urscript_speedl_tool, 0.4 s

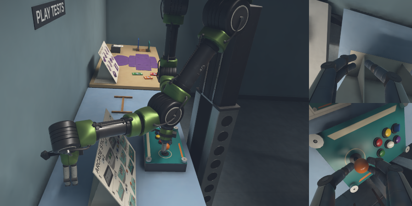R 117 712 927, 10 93 36, 25 -38 89, 28, tips 0 -23 146, 12 23 147, -12 22 147. L -232 629 607, 0 100 0, -23 0 97, 18, tips 0 18 145, 12 -17 146, -12 -17 146. Base. Camera 820, 4 46 89, 100 -8 0

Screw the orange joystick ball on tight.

speedl(in_tool([0.006, 0.004, 0.001, -0.01, -0.66, 1.67]), a=5) # right
rq_move(232) # right
set_thumb([0.000, 0.021, -0.007]) # right
set_index([0.000, -0.015, -0.005]) # right
set_middle([0.000, -0.018, -0.005]) # right
speedl(in_tool([0.000, 0.000, 0.000, 0.00, 0.00, 0.00]), a=5) # left
rq_move(218) # left
set_thumb([0.000, 0.000, 0.000]) # left
set_index([0.000, 0.000, 0.000]) # left
set_middle([0.000, 0.000, 0.000]) # left
set_base([0.000, 0.000, 0.000])
